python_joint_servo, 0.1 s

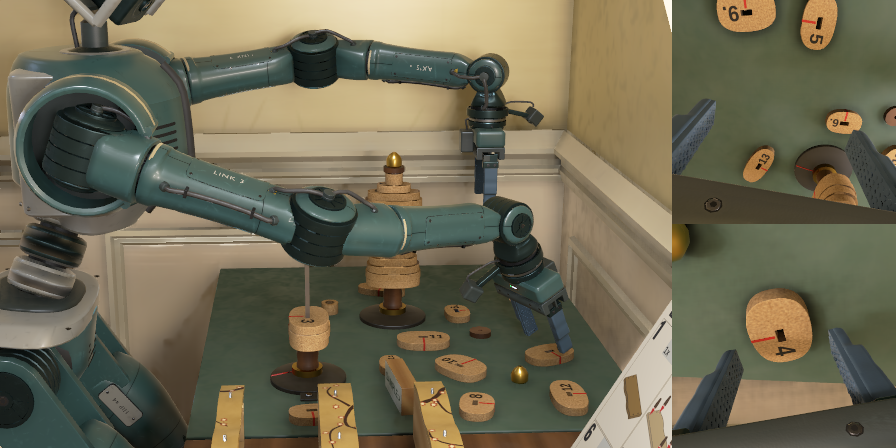R joints 71 10 -73 42 -114 60 4, 686 -84 40, 37 20 -91, -46 89 1, 68. L joints 100 16 -112 39 -69 86 18, 639 212 181, 0 0 -100, -3 -100 0, 102. Torso joints 345. Base. Camera 317 -1600 644, 4 96 -27, 100 -4 0
right.servo_j([1.233, 0.166, -1.267, 0.733, -1.989, 1.051, 0.062])
right.gripper.move(0.068)
left.servo_j([1.741, 0.278, -1.952, 0.673, -1.211, 1.494, 0.316])
left.gripper.move(0.102)
torso.move(0.345)
base.move(0.000, 0.000, 0.000)

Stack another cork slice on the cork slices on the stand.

right.servo_j([1.231, 0.165, -1.270, 0.730, -1.994, 1.041, 0.065])
left.servo_j([1.741, 0.276, -1.952, 0.672, -1.211, 1.494, 0.318])
